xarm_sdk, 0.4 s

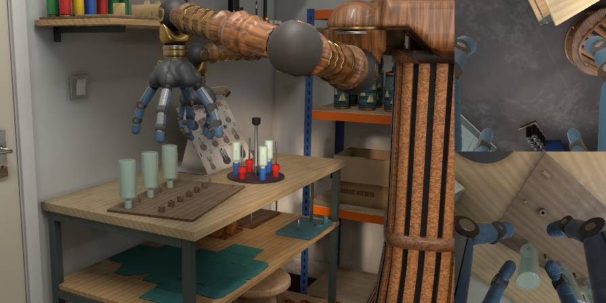R 658 -188 1024, -1 -1 -100, 25 97 -2, 74, tips 0 -46 179, 46 0 179, 0 47 178, -47 0 179. L 503 447 1136, 0 0 -100, 0 -100 0, 195, tips 0 110 179, 110 0 179, 0 -110 179, -110 0 179. Base. Camera -25 1847 1357, 27 -95 -18, -96 -27 0
right.set_servo_cartesian([658.0, -188.1, 1023.7, -179.1, -0.4, 165.5])
right.set_gripper_position(320)
right.move_thumb(0.0, -46.4, 178.5)
right.move_index(46.4, 0.2, 178.7)
right.move_middle(0.2, 46.7, 178.5)
right.move_ring(-46.6, -0.2, 178.8)
left.set_servo_cartesian([503.1, 446.9, 1135.7, -180.0, 0.1, 0.0])
left.set_gripper_position(850)
left.move_thumb(0.0, 109.7, 178.8)
left.move_index(109.8, 0.0, 178.8)
left.move_middle(0.0, -109.7, 178.9)
left.move_ring(-109.8, 0.0, 178.8)
base.move(0.0, 0.0, 0.0)

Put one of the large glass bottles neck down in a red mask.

right.set_servo_cartesian([733.6, -148.1, 1024.9, -179.7, 0.2, 165.6])
right.set_gripper_position(318)
right.move_thumb(0.0, -46.5, 178.5)
right.move_index(46.5, 0.2, 178.6)
right.move_middle(0.2, 47.2, 178.3)
right.move_ring(-46.7, -0.2, 178.8)
left.set_servo_cartesian([503.1, 447.2, 1135.2, -180.0, 0.1, 0.0])
